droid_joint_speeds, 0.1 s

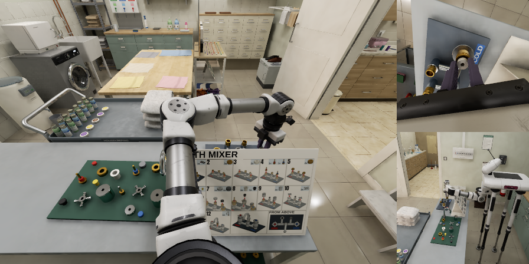R joints -15 102 96 91 78 84 -14, 716 -284 960, 0 0 -100, -88 -48 0, 21. Torso joints 662. Base. Camera 254 0 1461, 75 0 -66, 0 -100 0

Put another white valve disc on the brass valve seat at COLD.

[-0.01, -0.03, 0.03, 0.03, 0.03, -0.03, -0.01, 0.86, 0.000, 0.000, 0.000, 0.00]
